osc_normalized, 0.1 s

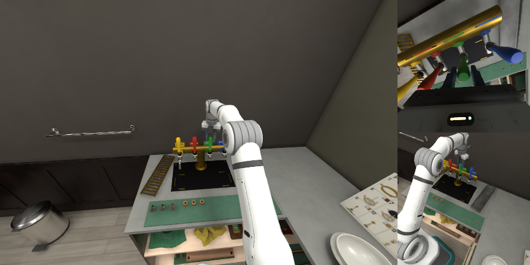R 710 178 320, 0 0 -100, -9 -100 0, 34. Base. Camera 13 162 806, 84 11 -53, 13 -99 0

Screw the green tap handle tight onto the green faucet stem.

[0.000, 0.000, 0.002, 0.001, 0.000, 0.339, 0.37, 0.000, 0.000, 0.000]
